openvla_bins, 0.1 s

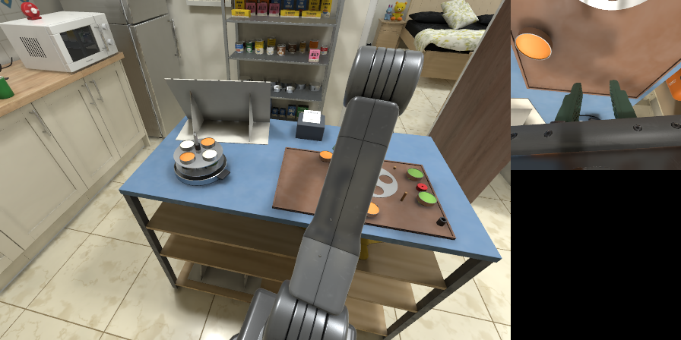R 290 -64 827, -50 69 53, 12 66 -75, 36. Base. Camera 616, 0 -75 -66

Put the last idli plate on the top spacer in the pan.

147 133 128 128 128 128 83 128 128 128
